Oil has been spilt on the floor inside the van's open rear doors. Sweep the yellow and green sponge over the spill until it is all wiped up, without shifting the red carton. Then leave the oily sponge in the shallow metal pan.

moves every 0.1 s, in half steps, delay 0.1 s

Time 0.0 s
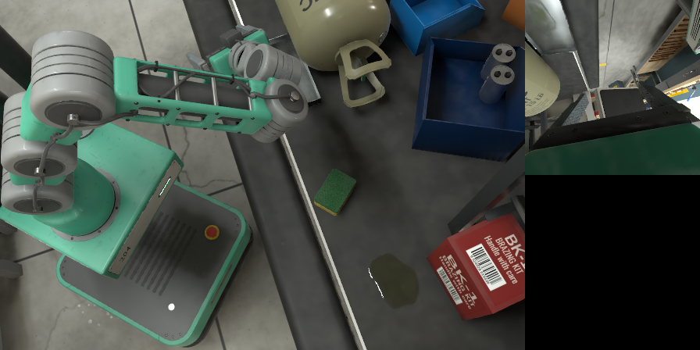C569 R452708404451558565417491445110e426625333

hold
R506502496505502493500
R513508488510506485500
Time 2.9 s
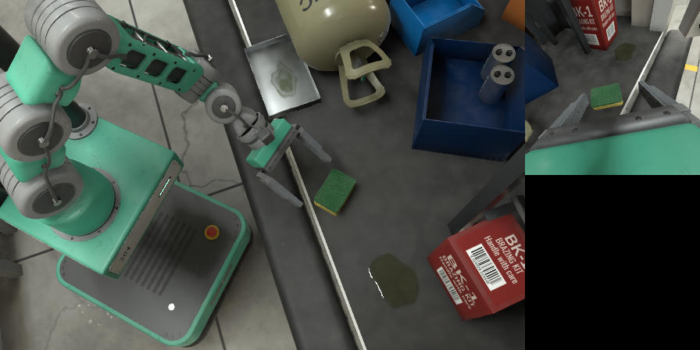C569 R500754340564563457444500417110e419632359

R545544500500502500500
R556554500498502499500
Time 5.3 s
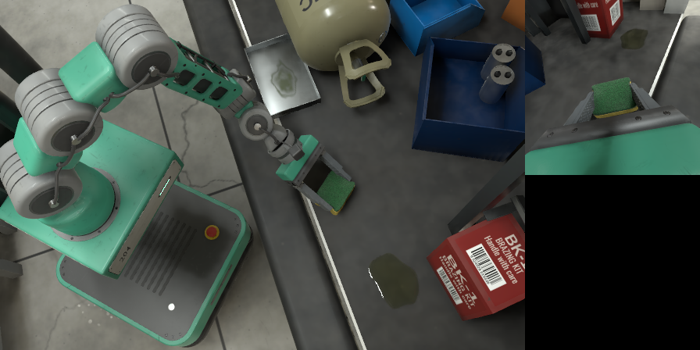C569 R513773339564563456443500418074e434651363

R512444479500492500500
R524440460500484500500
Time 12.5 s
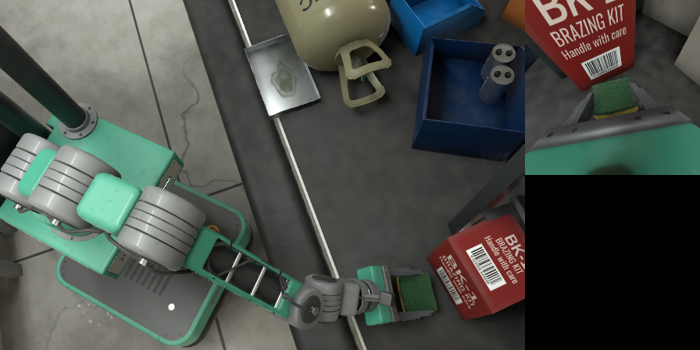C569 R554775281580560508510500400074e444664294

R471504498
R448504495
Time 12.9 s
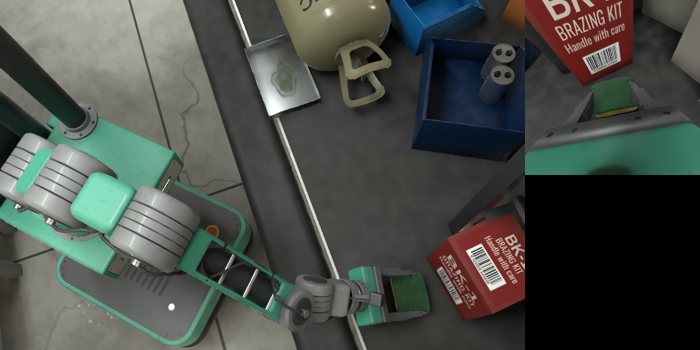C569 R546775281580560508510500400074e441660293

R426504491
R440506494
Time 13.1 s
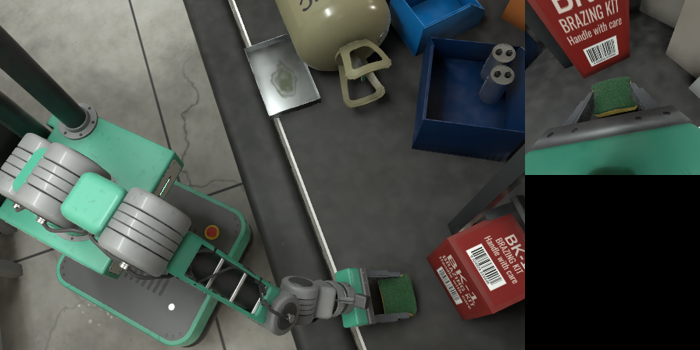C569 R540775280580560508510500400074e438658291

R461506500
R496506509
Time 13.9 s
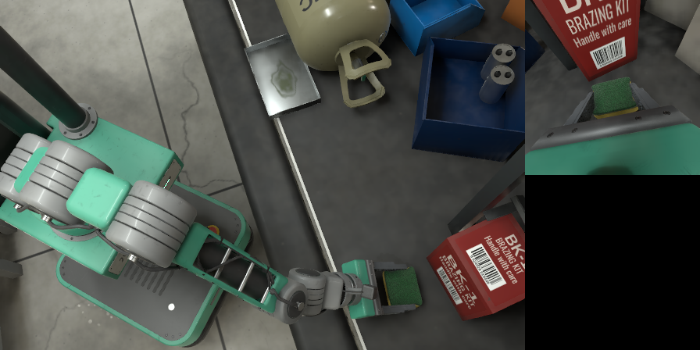C569 R549775286580560508510500400074e443660296

R485504518
R451504516
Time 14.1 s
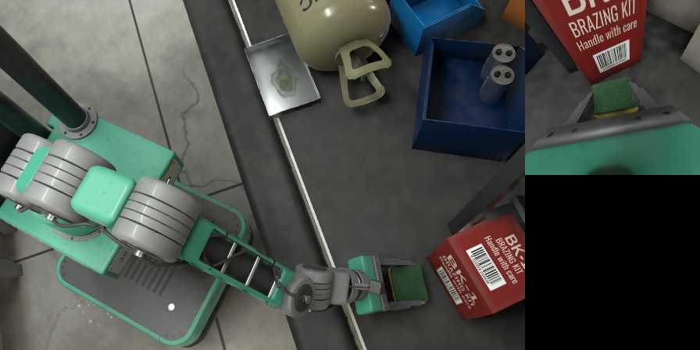C569 R549775287580560508510500400074e443660297

R432504517
R428504515
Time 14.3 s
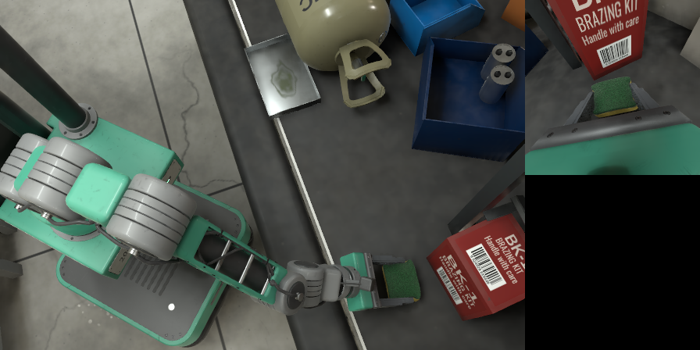C569 R543775289580560508510499400074e441657297

R428506515
R451506516
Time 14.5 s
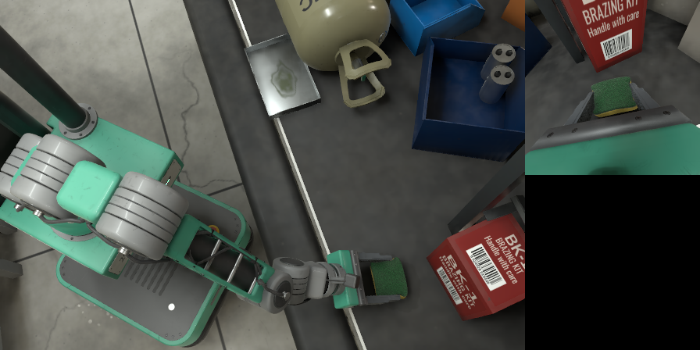C569 R536775290580560507510499400074e439654297

R486506520
R521504525
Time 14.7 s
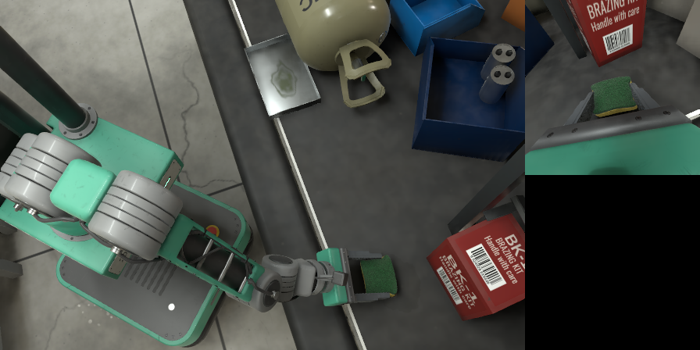C569 R534775292580559507510499400074e438653297

R547504528
R561504530
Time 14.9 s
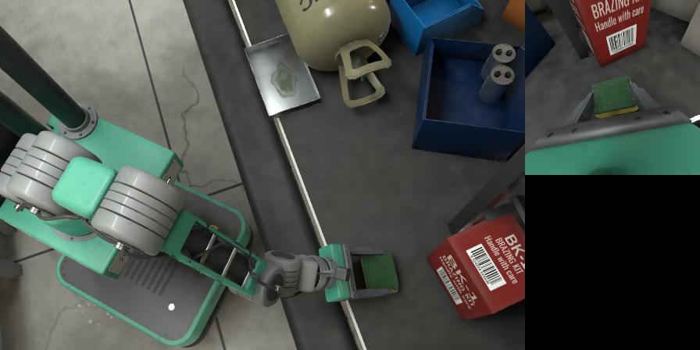C569 R537775294580560508510500400074e440654299

R568504530
R556504528
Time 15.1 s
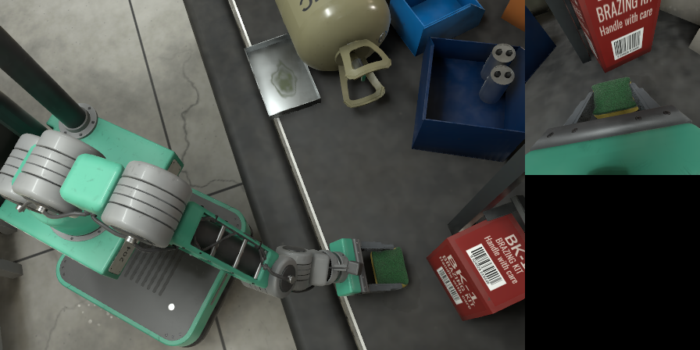C569 R544775297580560508510500400074e443656302

R537504520
R502502511
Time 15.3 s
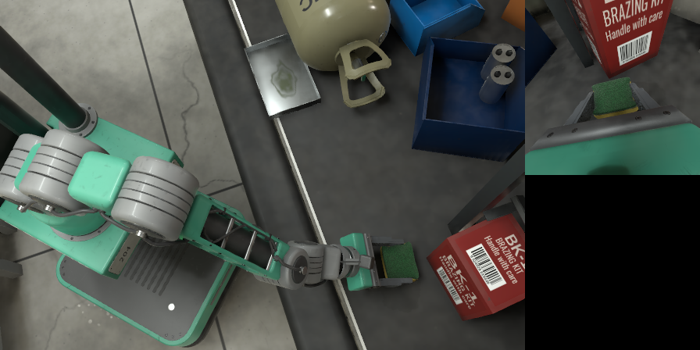C569 R548775299580560508510500400074e444657304

R466504500
R440504494
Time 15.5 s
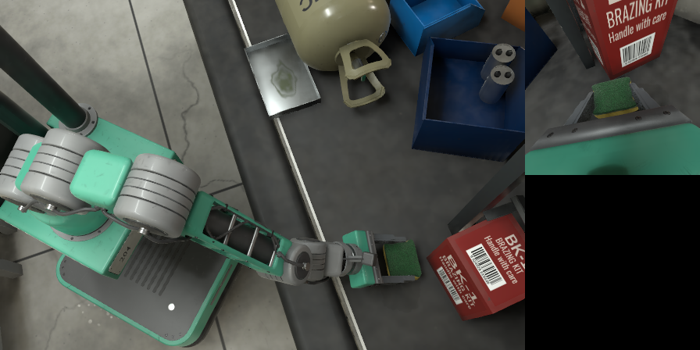C569 R546775300580560508510500400074e443656304

R427504489
R429506490
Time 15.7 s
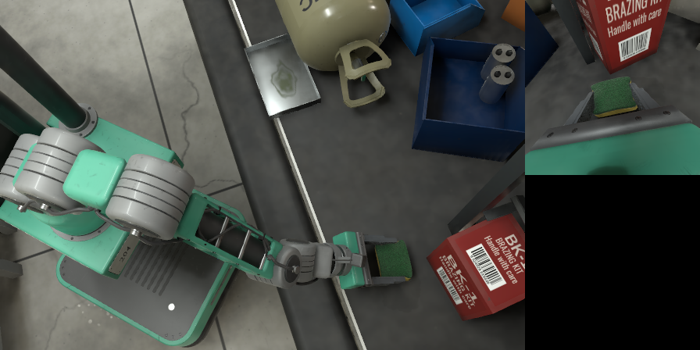C569 R539775299580560508510500400074e441654302

R437506491
R453506493
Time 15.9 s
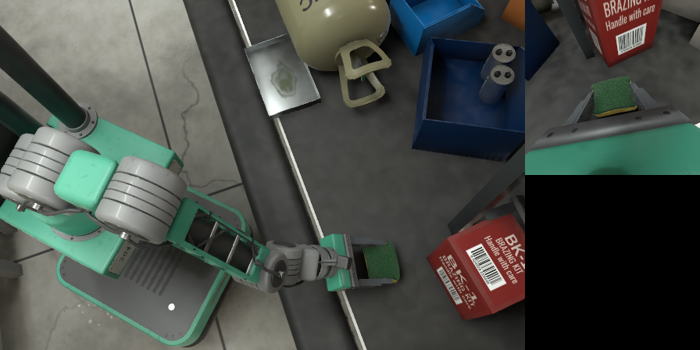C569 R533775298580560508510500400074e439652301

hold
hold
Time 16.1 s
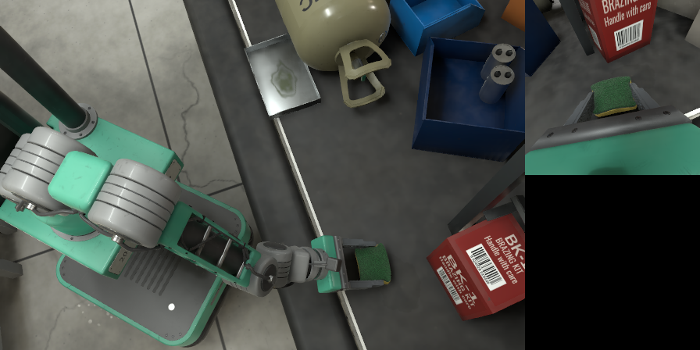C569 R531775298580559508510500400074e438652300

R496504499
hold
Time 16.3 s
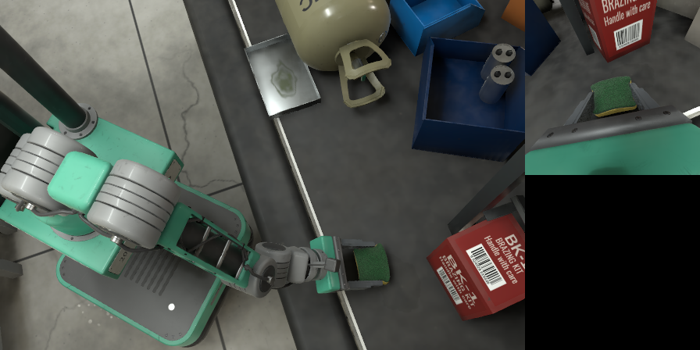C569 R531775298580559508510500400074e438652300

R496502499
R497486501
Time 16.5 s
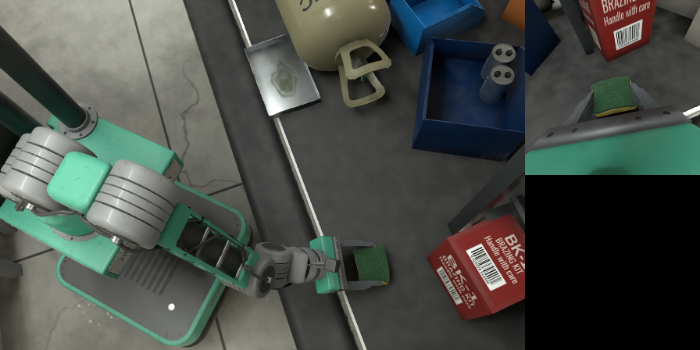C569 R531775298580560508510500400074e438652300

R497466503
R493442512500498500500
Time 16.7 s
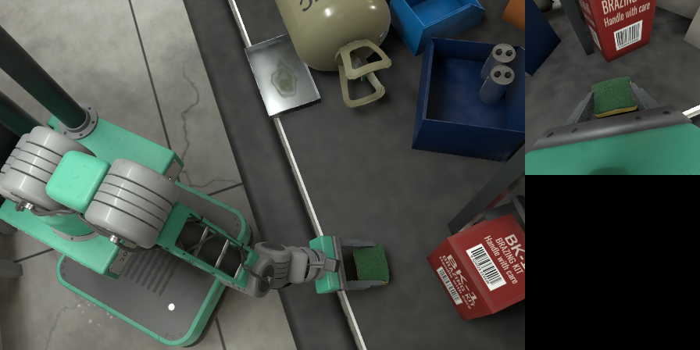C569 R530772298580560508510500400074e437649301

R487430529500496500500
R475442559500494500500
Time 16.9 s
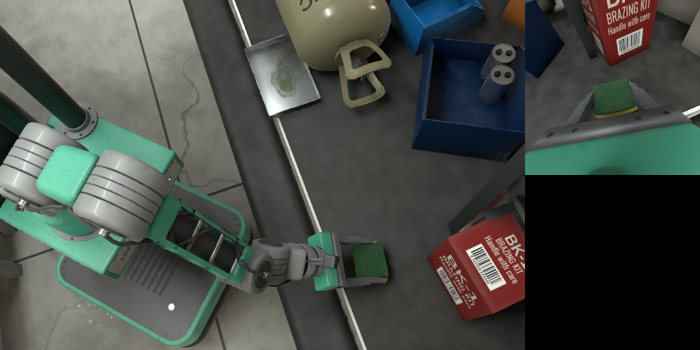C569 R529766300580560509511500401074e434643303

R463464586499492502500
R454484604499490502500
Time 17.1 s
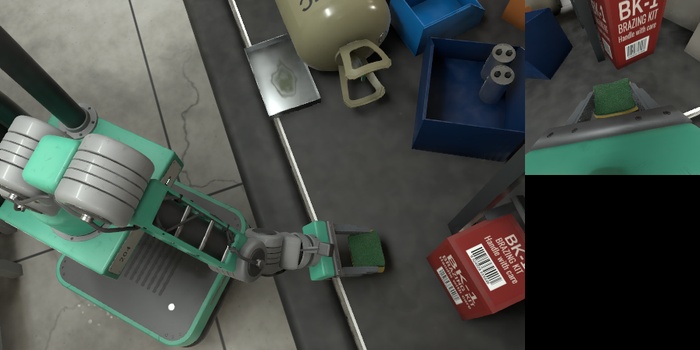C569 R525762308579560510513500401073e431639307

R451488612500488500500
R450492614502488501500
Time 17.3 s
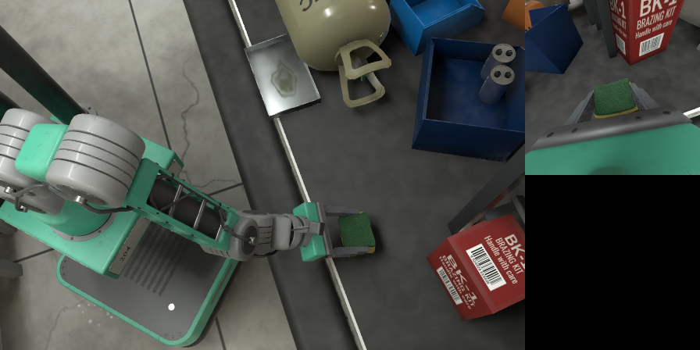C569 R521760319579560513517499401073e429635313

R450494614502488501500
R450494616500490500500
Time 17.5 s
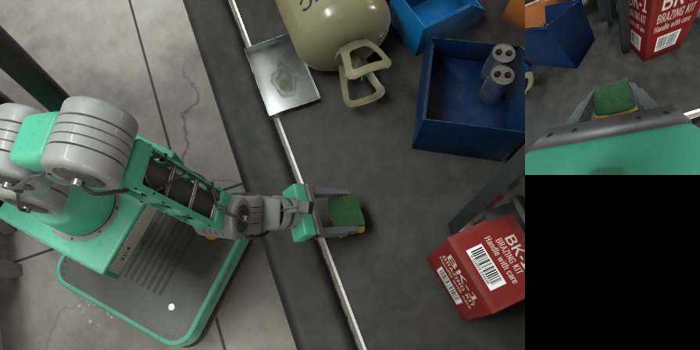C569 R516760330578561517521500402073e428633318

R450494614500490500500
R450494614500488500500
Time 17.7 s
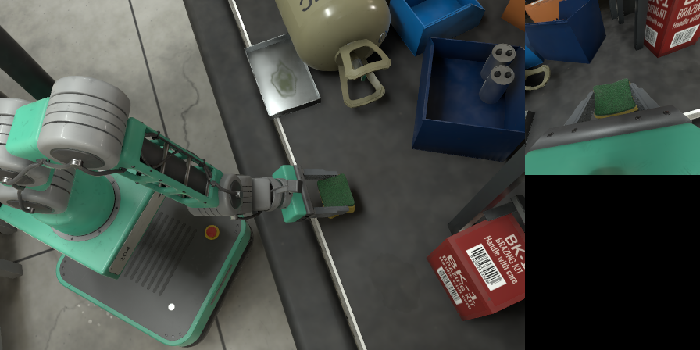C569 R511759342577560519524500403073e426631325

R450494614500488500500
R450494616500488500500
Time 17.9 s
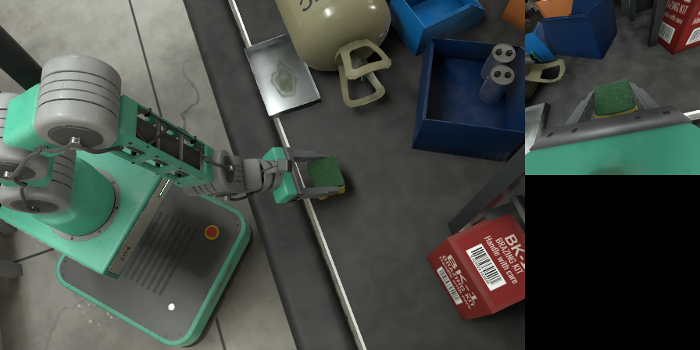C569 R506758353577560522528500404073e424630331

R450494616499488502500
R450494614501488503500
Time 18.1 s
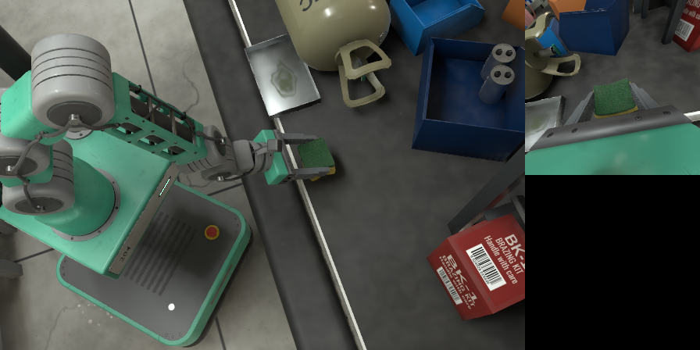C569 R501758364575561525532500405073e421628338

R450496614502490501500
R450496614500490500500
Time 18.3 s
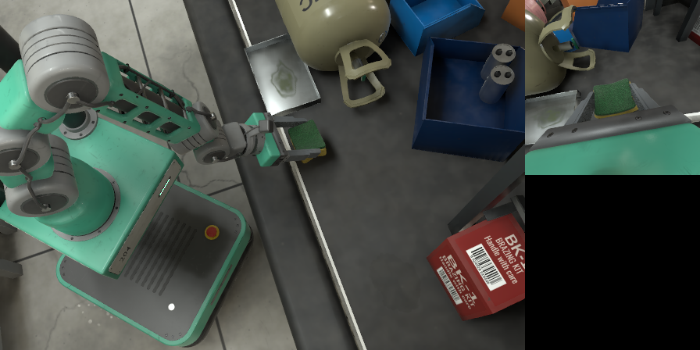C569 R496757375574561528535500406073e418628345

R450496616500488500500
R450496614500488500500
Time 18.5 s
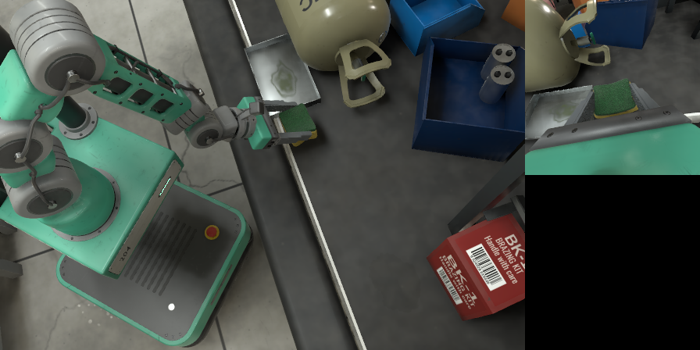C569 R491757387573561530538500408073e414628352

R449500613500488500500
R450500614500490500500
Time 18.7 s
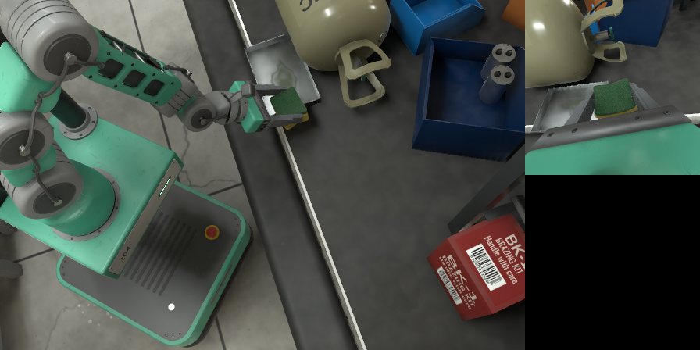C569 R486757398572561533542500409073e410629358

R450502609499490502500
R458502595500490500500
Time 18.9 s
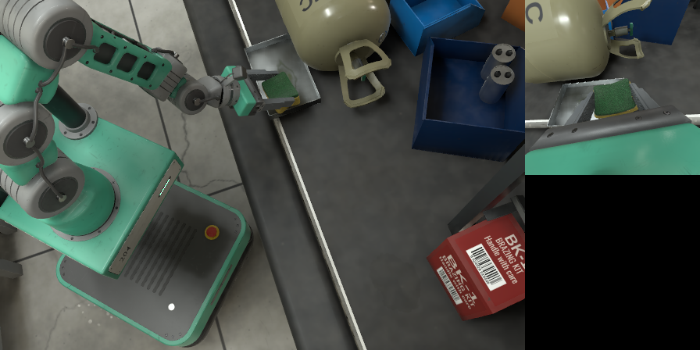C569 R481757409571562535545500411073e407630363

R467500575500492500500
R476500551502494501500
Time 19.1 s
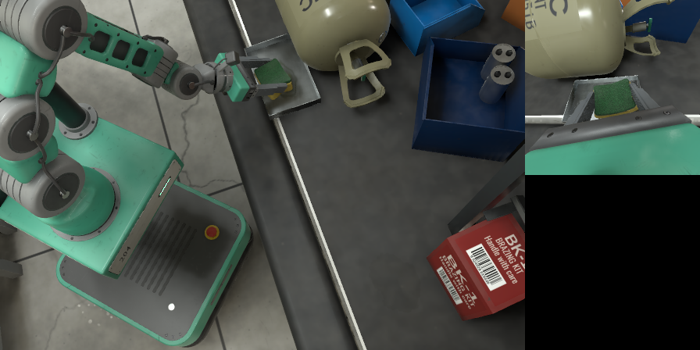C569 R478757416570561537547499412073e404631367

R485498533
R492500514
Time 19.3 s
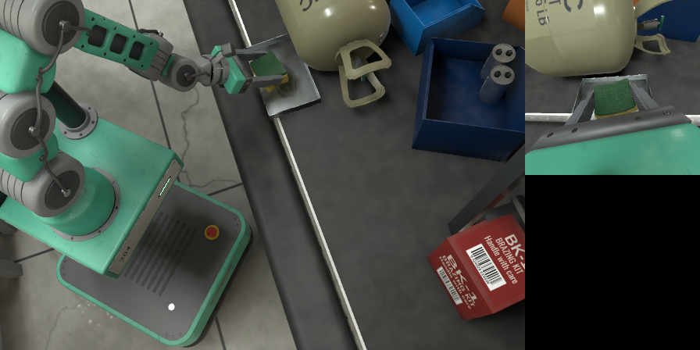C569 R476757420569561538548500412073e403632368

hold
hold
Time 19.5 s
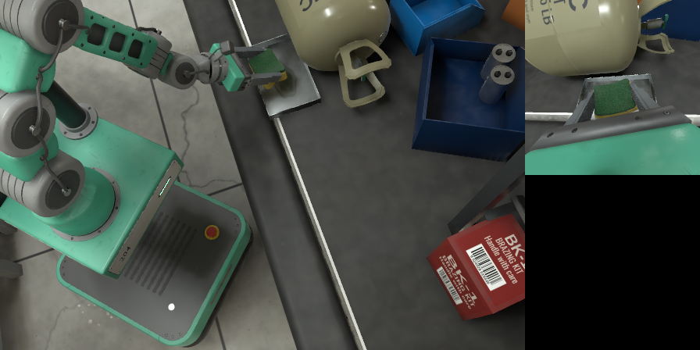C569 R476757421569561538548500413073e403632368

hold
hold
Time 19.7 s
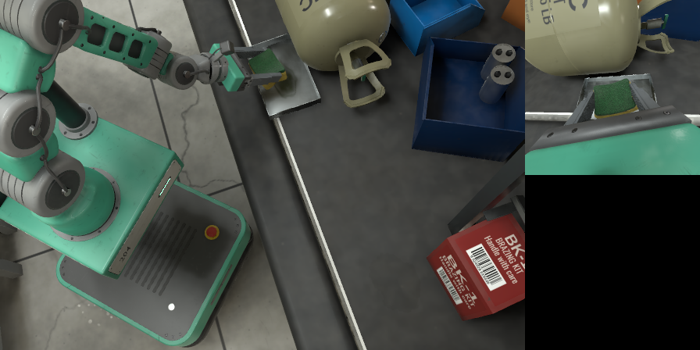C569 R476757421569561539548500413073e403632368

R509514505
R518530509
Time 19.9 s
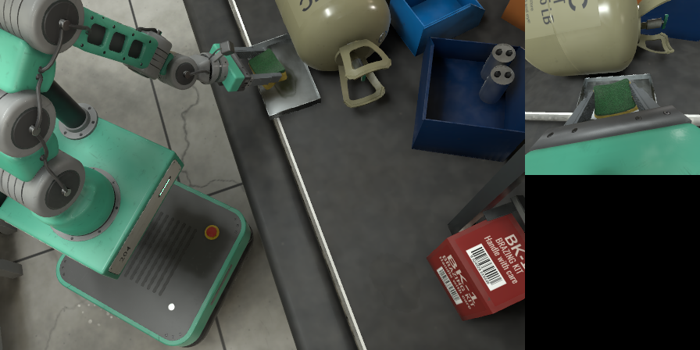C569 R476758421569561539549501413073e404632369

R527552514498498499500
R529562515
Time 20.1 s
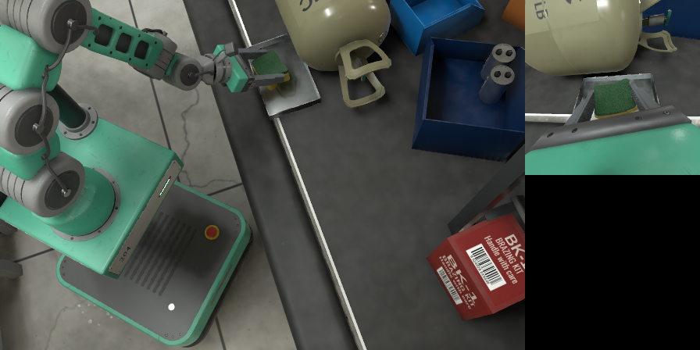C569 R479762422569561539549500413073e407636371

R524562511
R516550508
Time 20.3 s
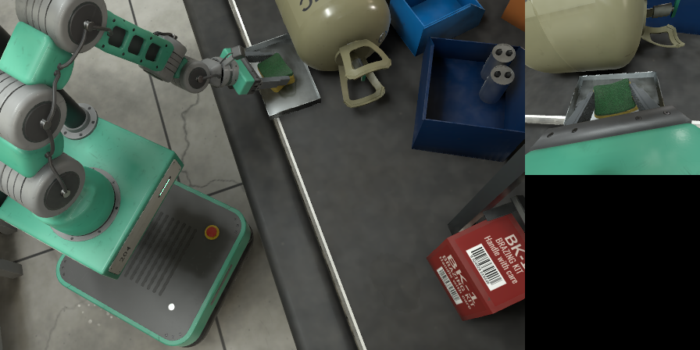C569 R482769424569561539549500413073e410642375

R507532503
R504518501
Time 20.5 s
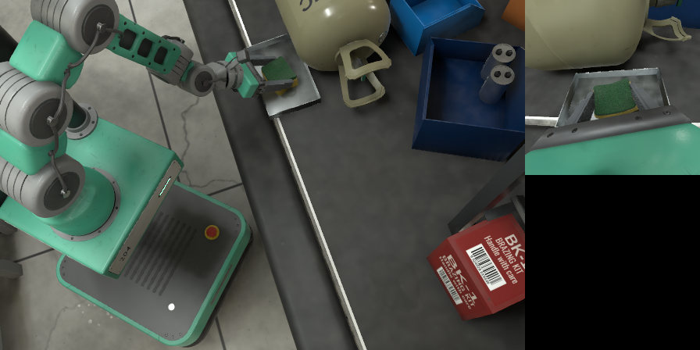C569 R483773424569561539549500413074e412645376

hold
hold
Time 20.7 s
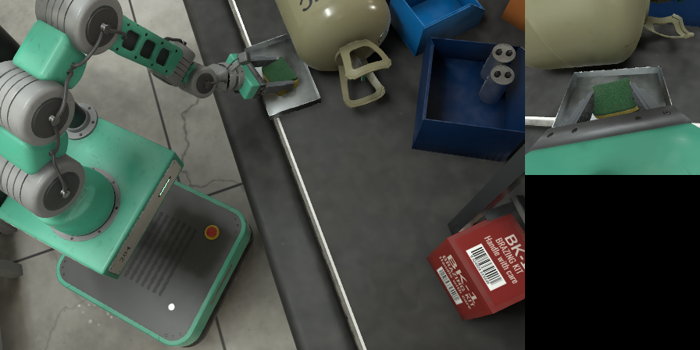C569 R483773424569561539549500413074e412646377

R500502500
hold
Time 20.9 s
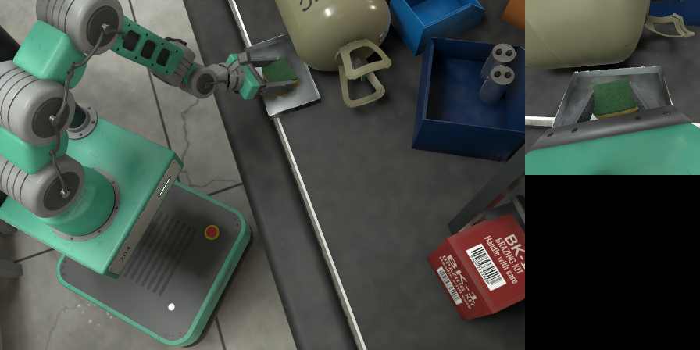C569 R483773424569561539549500413074e412646377

hold
R500502500499500502532
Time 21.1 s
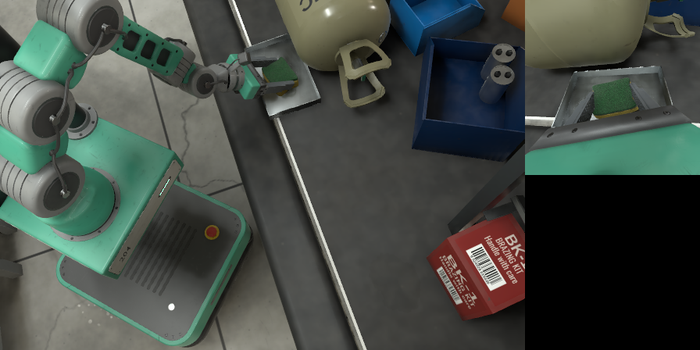C569 R483774424569561539549500413074e412646377

hold
hold
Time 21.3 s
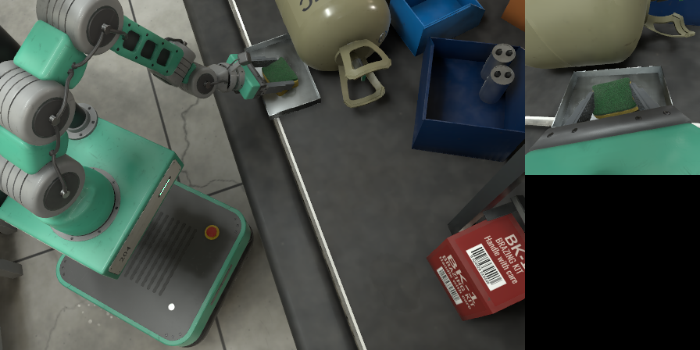C569 R483774424569562539549500413074e412646377

hold
hold
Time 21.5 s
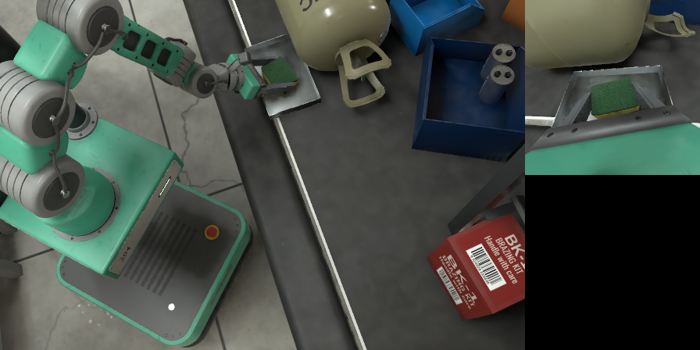C569 R483774424568562539549500413093e412646377

R500498500
hold
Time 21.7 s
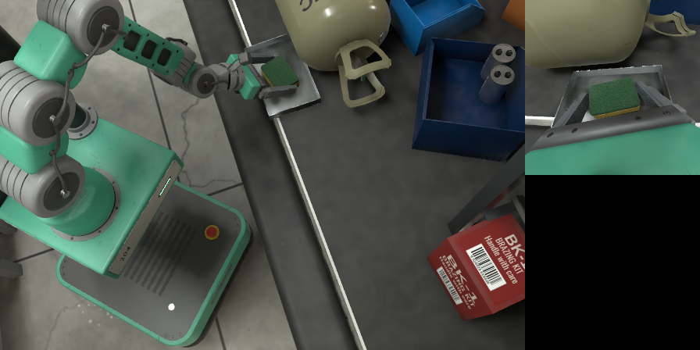C569 R483774424568562539549500413106e412646377

hold
hold
